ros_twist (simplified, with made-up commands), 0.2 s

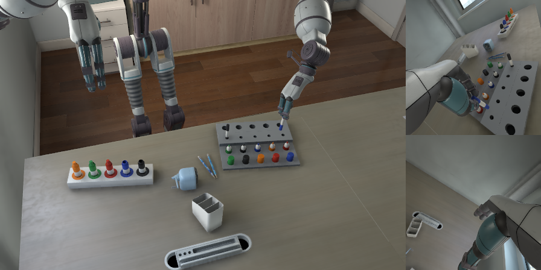R 730 -338 1369, 0 0 -100, 99 -17 0, 119, tips 21 -14 152, 30 130 154, 6 130 155. L 657 365 913, 3 -6 -100, -53 85 -7, 10, tips 20 -44 153, 30 -71 153, 6 -78 155. Camera 1579 -429 1932, -64 30 -70, 41 91 1

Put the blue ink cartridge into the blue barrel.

right_twist: {linear: {x: 0.000, y: 0.000, z: 0.000}, angular: {x: 0.00, y: 0.00, z: 0.00}}
right_gripper: {position: 0.119}
right_thumb: {thumb_x: 0.000, thumb_y: 0.000, thumb_z: 0.000}
right_index: {index_x: 0.000, index_y: 0.000, index_z: 0.000}
right_middle: {middle_x: 0.000, middle_y: 0.000, middle_z: 0.000}
left_twist: {linear: {x: -0.021, y: -0.226, z: 0.078}, angular: {x: 0.00, y: 0.00, z: 0.00}}
left_gripper: {position: 0.000}
left_thumb: {thumb_x: 0.000, thumb_y: 0.000, thumb_z: 0.000}
left_index: {index_x: 0.000, index_y: 0.000, index_z: 0.000}
left_middle: {middle_x: 0.000, middle_y: 0.000, middle_z: 0.000}
